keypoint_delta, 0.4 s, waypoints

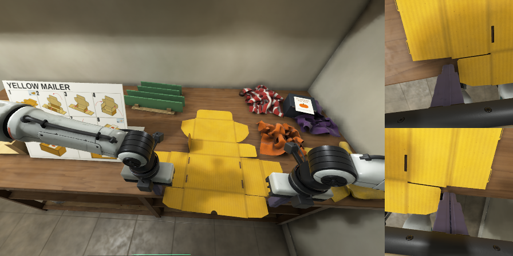R 264 517 132, 0 100 0, 99 0 -10, 0. L -116 518 170, 0 100 0, 99 0 -10, 0. Base. Head 0 49. Camera 535, 0 75 66, 100 0 0

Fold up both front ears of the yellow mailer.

R490505500495501502505501500 L509506500501500500501500500 B500500500 E501500
